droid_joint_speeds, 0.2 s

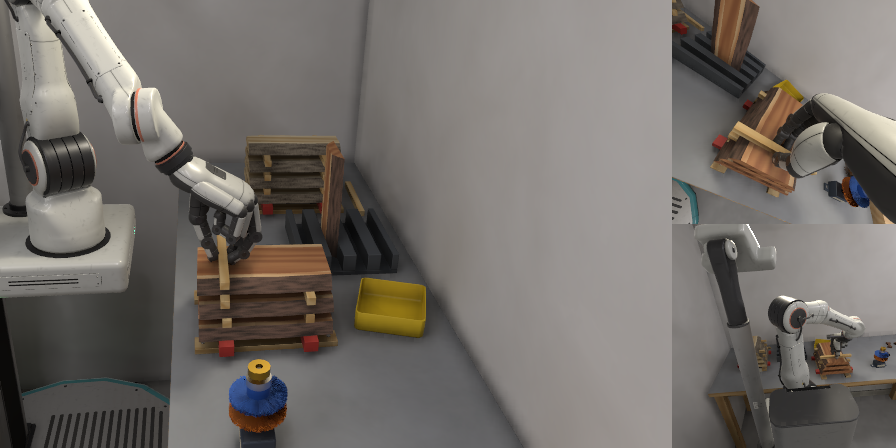R joints 58 -12 131 29 54 -96, 375 -274 155, 0 0 -100, 100 -5 0, 11, tips 21 48 177, 34 80 178, 9 81 178, -14 61 79, -31 60 73. Torso joints 478. Base. Camera 315 -1337 741, 22 87 -44, 98 -21 8

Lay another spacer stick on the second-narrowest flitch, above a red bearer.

[0.00, 0.00, 0.00, 0.00, 0.00, 0.00, 1.00, -0.001, -0.017, 0.004, 0.001, 0.008, 0.004, 0.003, 0.006, 0.005, 0.000, 0.000, 0.000, 0.000, 0.000, 0.000, 0.000, 0.000, 0.000, 0.00]
